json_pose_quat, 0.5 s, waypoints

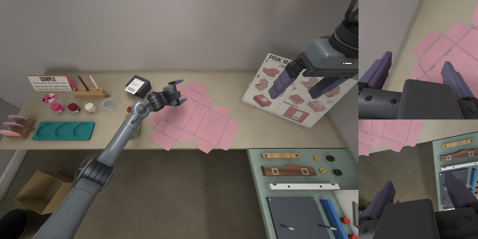R 448 -292 482, 0 0 -100, 0 -100 0, 94. L 722 -15 162, 70 -57 -44, -64 -21 -74, 94. Base. Head 0 62. Camera 224 0 753, 47 0 -88, 0 -100 0
{"right": {"position": [0.448, -0.292, 0.482], "rotation": [0.000, 1.000, 0.000, 0.000], "gripper": 0.094}, "left": {"position": [0.722, -0.015, 0.162], "rotation": [0.073, -0.574, 0.623, -0.525], "gripper": 0.094}, "base": [0.000, 0.000, 0.000], "head": [0.001, 1.080]}

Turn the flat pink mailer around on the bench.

{"left": {"position": [0.729, -0.019, 0.141], "rotation": [-0.006, -0.811, 0.393, -0.433]}}
